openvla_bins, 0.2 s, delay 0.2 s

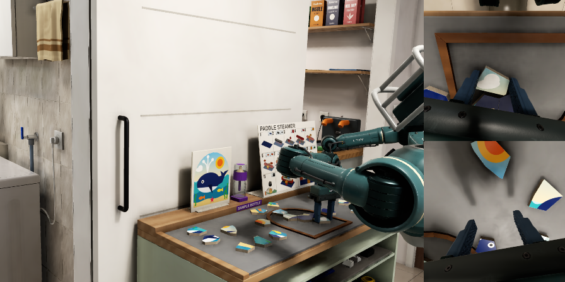R 465 215 1735, -4 99 16, 95 -1 31, 64. L 405 278 1531, -4 99 15, -86 4 -51, 51. Base. Camera 520, 4 -99 -15

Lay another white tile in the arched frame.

127 128 124 128 128 128 148 121 118 121 129 105 125 109 128 128 128
